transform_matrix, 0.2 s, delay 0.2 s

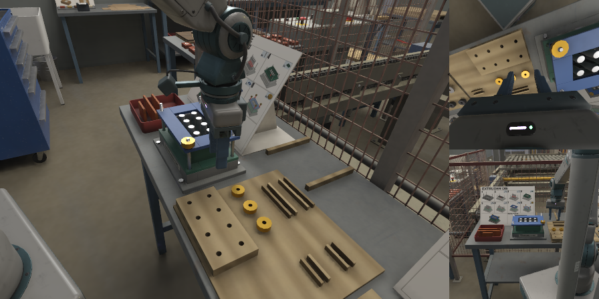R 464 -129 120, -1 1 -100, 57 82 0, 43. Base. Camera 143 -404 427, 64 51 -57, 64 -76 3
matrix: -0.823 0.567 -0.010 0.464 0.567 0.823 0.009 -0.129 0.014 0.002 -1.000 0.120; gripper: 0.043
base: 0.000 0.000 0.000

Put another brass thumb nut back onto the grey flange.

matrix: -0.965 -0.262 -0.007 0.464 -0.262 0.965 0.006 -0.181 0.006 0.008 -1.000 0.099; gripper: 0.048
